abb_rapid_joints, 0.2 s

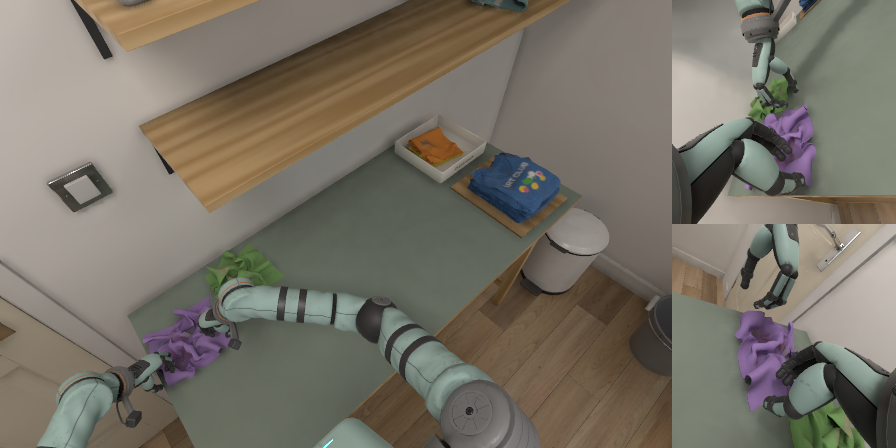R joints 64 22 -43 74 69 -75 28, 608 -5 840, 0 0 -100, 74 67 0, 26, tips 13 20 105, 18 59 105, 3 59 105. L joints 65 50 -55 83 101 -62 -2, 588 142 854, -1 0 -100, -54 84 0, 27, tips 13 -19 105, 18 -59 106, 4 -59 105. Torso joints 216. Base. Camera 103 -44 1720, 52 -34 -78, -62 -78 -7
T_ROB_R: MoveAbsJ [63.8,22.4,-42.8,73.5,69.0,-74.5,27.6], vmax, fine, tool0;
T_ROB_R: g_MoveTo 25.8;
T_ROB_R: Set_thumb [12.9,20.3,104.7];
T_ROB_R: Set_index [17.7,58.8,105.1];
T_ROB_R: Set_middle [3.5,58.7,104.9];
T_ROB_L: MoveAbsJ [65.4,50.3,-55.5,83.1,101.1,-62.0,-1.5], vmax, fine, tool0;
T_ROB_L: g_MoveTo 27.1;
T_ROB_L: Set_thumb [13.0,-19.4,104.7];
T_ROB_L: Set_index [17.8,-59.4,105.7];
T_ROB_L: Set_middle [3.7,-58.9,105.2];
Set_torso [215.8];
Set_base [0.0,0.0,0.0];

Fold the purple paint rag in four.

T_ROB_R: MoveAbsJ [64.1,20.8,-43.0,69.7,67.7,-71.7,25.0], vmax, fine, tool0;
T_ROB_R: g_MoveTo 25.7;
T_ROB_R: Set_thumb [13.0,19.9,104.8];
T_ROB_R: Set_index [17.7,59.2,105.0];
T_ROB_R: Set_middle [3.5,58.9,104.9];
T_ROB_L: MoveAbsJ [64.9,47.3,-55.5,78.3,100.2,-60.7,-5.0], vmax, fine, tool0;
T_ROB_L: Set_thumb [12.8,-19.6,104.7];
T_ROB_L: Set_middle [3.7,-58.8,105.3];
